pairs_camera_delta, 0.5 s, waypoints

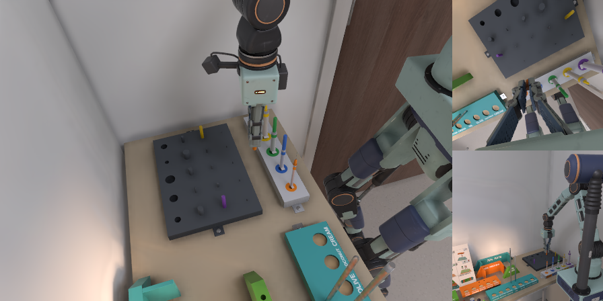R 61 -31 630, 5 66 75, -4 -75 66, 8. Base. Camera 608, -6 -66 -75

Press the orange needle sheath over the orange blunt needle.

position x=+77 y=-1 z=-44 rotation rx=+0.7 ry=+7.3 rz=+6.7 grip=-8
